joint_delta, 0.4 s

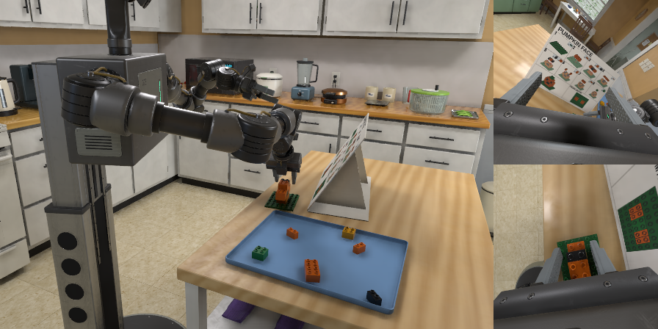R joints 78 -1 -86 77 -59 -12 -96, 539 152 74, 12 52 -85, 97 -22 0, 49. L joints 7 62 32 143 -67 -21 -48, 485 394 318, 92 -28 -28, -15 -90 40, 110. Torso joints 768. Camera 478 -1080 537, -6 95 -32, 100 7 2

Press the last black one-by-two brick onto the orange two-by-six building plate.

R523506516520475508524500 L499499501500500500500500
